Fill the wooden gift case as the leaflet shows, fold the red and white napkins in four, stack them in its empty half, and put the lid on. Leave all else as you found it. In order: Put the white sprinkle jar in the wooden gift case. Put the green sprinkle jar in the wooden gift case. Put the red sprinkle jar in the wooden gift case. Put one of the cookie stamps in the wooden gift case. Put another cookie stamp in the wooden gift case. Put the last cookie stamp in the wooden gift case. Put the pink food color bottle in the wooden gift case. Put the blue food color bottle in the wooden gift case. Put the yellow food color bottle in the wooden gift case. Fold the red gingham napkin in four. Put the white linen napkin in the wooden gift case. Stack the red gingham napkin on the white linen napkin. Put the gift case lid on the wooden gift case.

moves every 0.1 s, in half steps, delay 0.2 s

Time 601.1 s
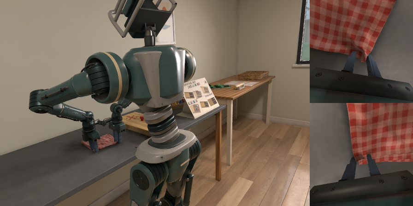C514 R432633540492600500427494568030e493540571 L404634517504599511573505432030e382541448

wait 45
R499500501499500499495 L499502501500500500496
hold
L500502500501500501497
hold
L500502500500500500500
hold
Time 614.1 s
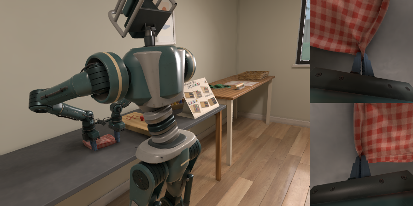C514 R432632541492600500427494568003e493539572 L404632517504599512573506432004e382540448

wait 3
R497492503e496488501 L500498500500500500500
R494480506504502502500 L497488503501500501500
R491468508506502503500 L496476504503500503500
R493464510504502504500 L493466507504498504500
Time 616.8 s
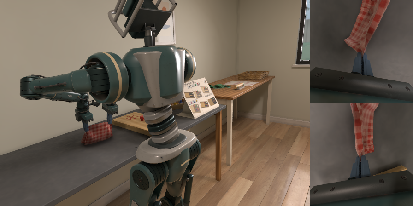C514 R419602552479597513430476568003e494522575 L391603528488596526572527436003e378525446

R474458522507504507500 L473456523508502509500
R474458522508506506500e492470494 L473456523510506507500
R474458522510508507500e492474494 L473458523510508507500
R473456521510508507500e492480494 L471458525511510509500
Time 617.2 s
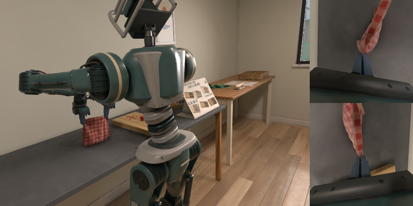C514 R414593557475595518433469568003e493517574 L386594533483593532569534436003e378520445

R471458522510508507500e490480493 L470458526510510510500
R473460523510510507500 L471460525510510510500
R473460523510510510500 L470460526511510509500
R473458523510510510500 L470460526511510509500
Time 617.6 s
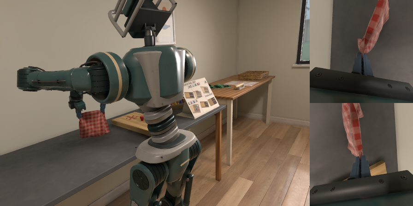C514 R408584562472592527440461570003e491513573 L379585539480590540562543434003e378517445

R472458526510510507500 L470460529511510509500
R474464525508508506500 L471462530508510509500
R475464526508508506500 L472464532507510507500
R477466528504508504500 L474466533506510506500
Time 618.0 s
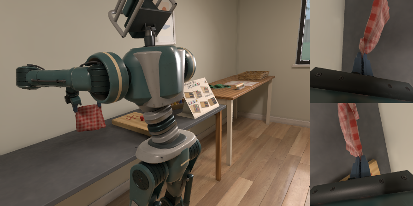C514 R402576567469588534447454571003e489509571 L373577545478585547554551433003e378515445

R478468526503508503500 L472468535506510503500
R478470526503508503500 L474468536504510502500
R478470526504508502500 L474470536503508503500
R479470528504508502500 L475472538503508503500
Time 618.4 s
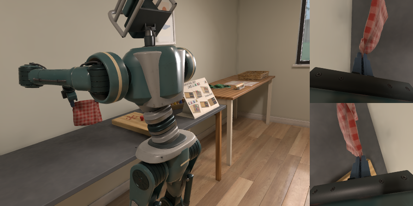C514 R397568573469587539453450573003e486507569 L367569553480583552547555431003e379515448

R479472528503508503500 L474472536503508503500
R479472528503508503500 L475472538503510503500
R481472529503508503500 L475472538503510503500
R481472526501508501500 L475474535503508503500
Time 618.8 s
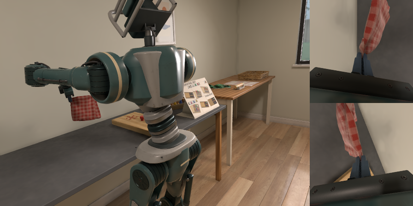C514 R393563578470585542457448574003e483506566 L362563560481582555542557429003e382514455

R481476524501506501500 L478476532503508503500
R485480519503504500500 L481482526501506501500
R491486514503504500500 L485488519501504501500
R496492507 L493492510
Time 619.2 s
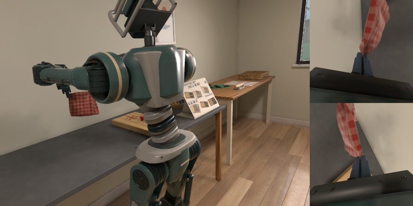C514 R389558583471585544461447575003e480505563 L357559567483581557537559428003e385515462

hold
R500500500 L500498500
hold
hold
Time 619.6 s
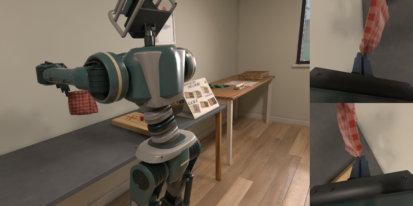C514 R389557584472585545462447575003e479505563 L356558568483580557536559428003e386515464

hold
hold
hold
hold
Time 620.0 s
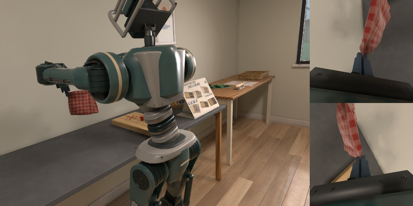C514 R389557584472585545462447575003e479505563 L356558568483580557536559428003e386515464

hold
hold
hold
hold
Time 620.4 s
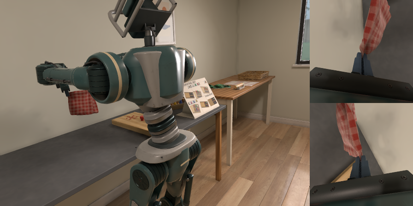C514 R389557584472585545462447575003e479505563 L356558568483580557536559428003e386515464

hold
hold
hold
hold
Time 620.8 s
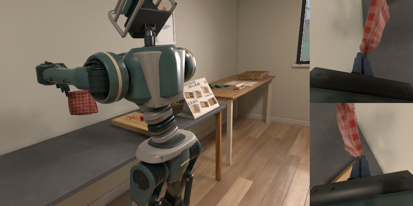C514 R389557584472585545462447575003e479505563 L356558568483580557536559428003e386515464

hold
hold
hold
B500499500
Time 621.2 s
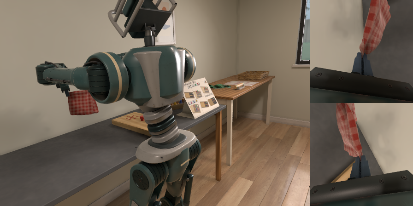C514 R389557584472585545462447575003e479505563 L356558568483580557536559428003e386515464

B500497500
B500495500
B500493500
B500490500
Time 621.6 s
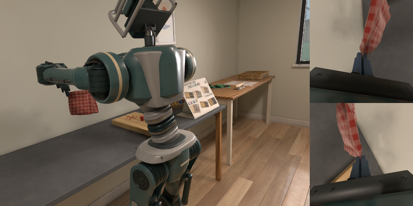C514 R390557585472585545462447575003e480505564 L357558569483580557536559428003e387515465

B500488500
B500486500
B501484500
B501482500
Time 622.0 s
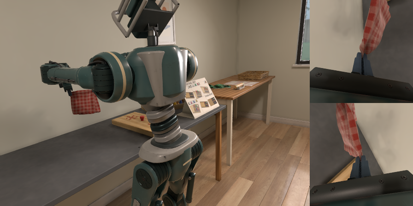C514 R393557588472585545462447575003e483505567 L360558572483580557536559428003e390515468

B500480500
B500478500
B500476500
B501475500
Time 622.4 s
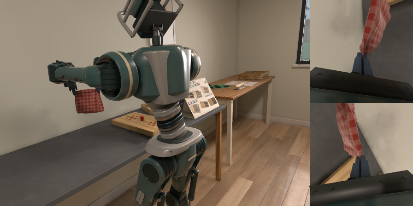C514 R399557595472585545462447575003e489505573 L366558578483580557536559428003e396515474

B501473500
B501471500
B500469500
B500468500
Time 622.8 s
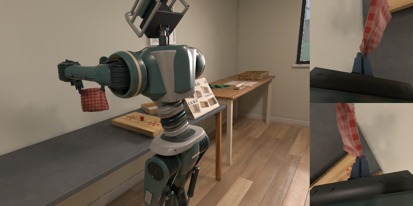C514 R406557603472585545462447575003e496505582 L373558587483580557536559428003e403515483

B501467500
B501465500
B501463500
B500463500
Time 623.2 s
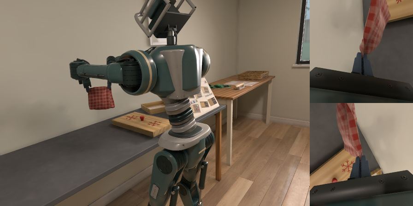C514 R417557615472585545462447575003e506505592 L384558599483580557536559428003e413515493

B501463500
B501461500
B501460500
B500459500
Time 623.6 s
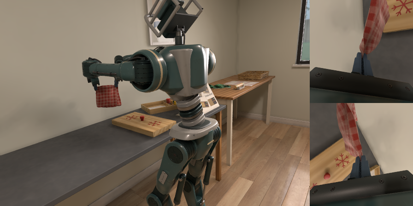C514 R426557625472585545462447575003e517505604 L393557609483580557536559428003e424515505

B500460500
B501459500
B501459500
B501458500
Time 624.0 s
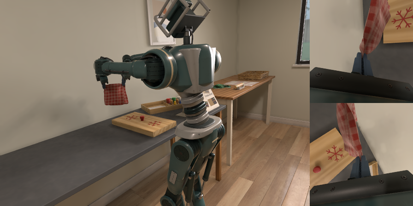C514 R438557638472584545462447575003e528505617 L405557622483580557536559428003e435515518

B501458500
B501458500
B501459500
B501459500
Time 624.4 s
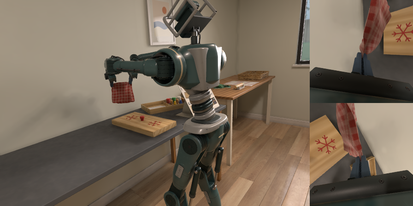C514 R450557651472585545462447575003e540505630 L417557635483580557536559428003e447515531

B501459500
B500460500
B500461500
B501461500
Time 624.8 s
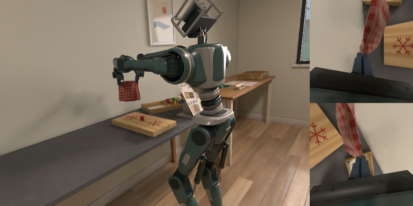C514 R462557664472585545462447576003e552505643 L429558648483580557536559428003e459515544

B501462500
B501463500
B501465500
B501465501
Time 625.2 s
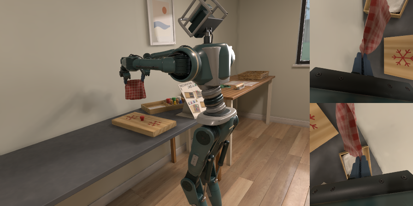C514 R473557676472585545462447576003e563505655 L440558660483580557536559428003e470515556

B500466500
B500468500
B500469500
B501472500
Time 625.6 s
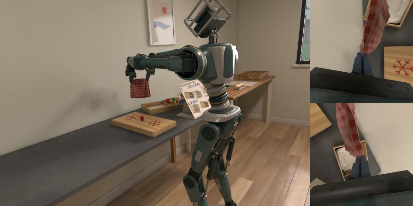C514 R482557687472585545462447575003e573505665 L450558670483580557536559428003e480515566

B501473500
B501475500
B500476500
B500478500
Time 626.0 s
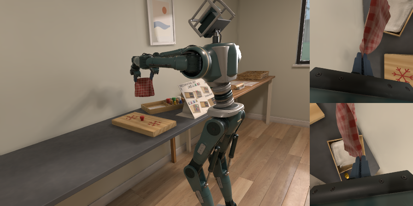C514 R490557695472585545462447575003e580505674 L457558679483580557536559428003e487515575

B500480500
B501482500
B500484500
B500487500
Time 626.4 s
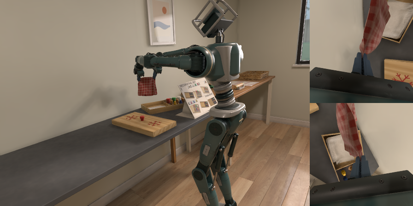C514 R496557701472585545462447575003e586505680 L463557685483580557536559428003e493515581

B500489500
B501491500
B500493500
B500495500
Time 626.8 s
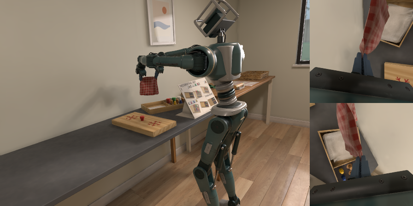C514 R499557705472585545462447575003e589505684 L466557689483580557536559428003e496515585

hold
B502497497
B506492490
B511485482
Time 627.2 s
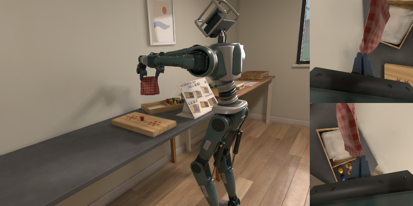C514 R500557706472584545462447575003e591505685 L468557690483580557536559428003e497515586

B513483480
B510487485
hold
hold
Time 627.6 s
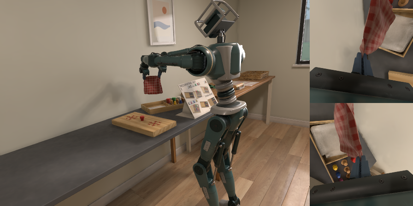C514 R508557721474585546466447578003e597505694 L475558706486581558532559426003e499515600

hold
hold
hold
hold
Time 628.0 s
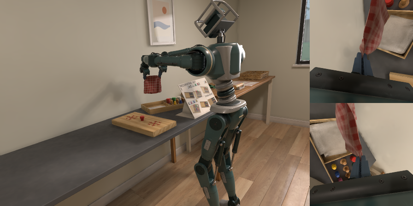C514 R508557719474584547466447577003e597505693 L474557705486580558533559426003e499515599

hold
hold
hold
hold
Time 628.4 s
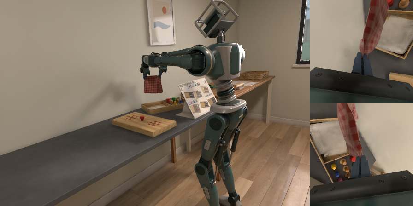C514 R508557720474585547466447577003e597505694 L474558705486580558532559426003e499515599

hold
hold
hold
hold
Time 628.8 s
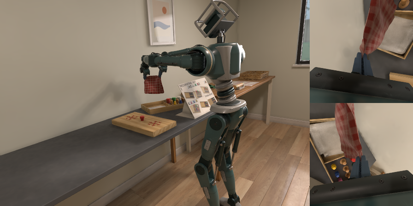C514 R508557720474585547466447577003e597505694 L474558705486580558532559426003e499515600

hold
hold
hold
hold
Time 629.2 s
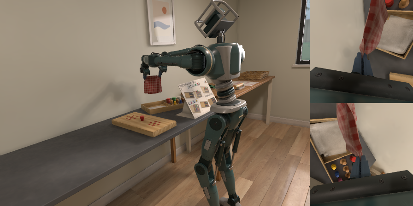C514 R508557720474585547466447577003e597505694 L474558705486580558532559426003e499515600

hold
hold
hold
hold
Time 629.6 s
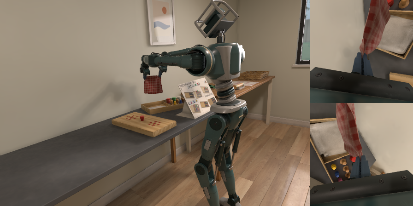C514 R508557720474585547466447577003e597505694 L474558705486580558532559426003e499515600

hold
hold
hold
hold
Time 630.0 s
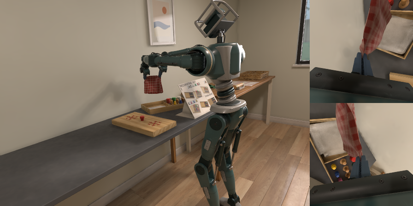C514 R508557720474585547466447577003e597505694 L474558705486580558532559426003e499515600

hold
hold
hold
hold
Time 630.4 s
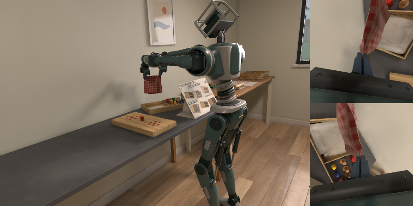C514 R508557720474585547466447577003e597505694 L474558705486580558532559426003e499515600

hold
hold
hold
hold
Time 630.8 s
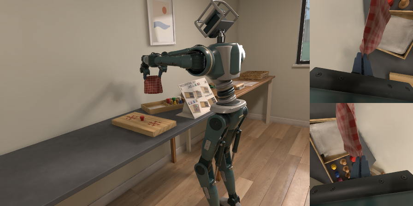C514 R508557720474585547466447577003e597505694 L474558705486580558532559426003e499515600

hold
hold
hold
hold
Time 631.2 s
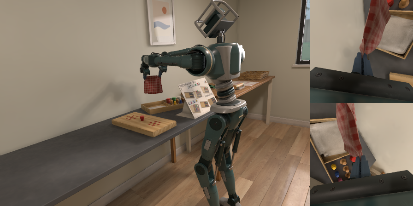C514 R508557720474585547466447577003e597505694 L474558705486580558532559426003e499515600

R499508507501500501500 L497508506504500501500
R496518513506500503500 L496518513506500503500
R492528520507500504500 L495526517507500504500
R491532521510500504500 L493528521510500504500
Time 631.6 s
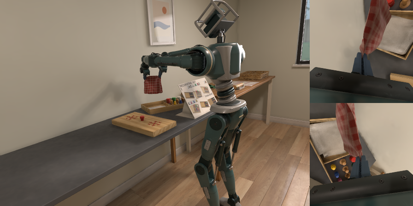C514 R508559721473584548466445576003e597506694 L474559706485579560532561427003e499516600

R492534526510500504500 L493532521511500505500
R492534526510500504500 L493532521511500505500
R492536526509500505500 L493532521511502505500
R492536526509500505500 L492532523511502505500
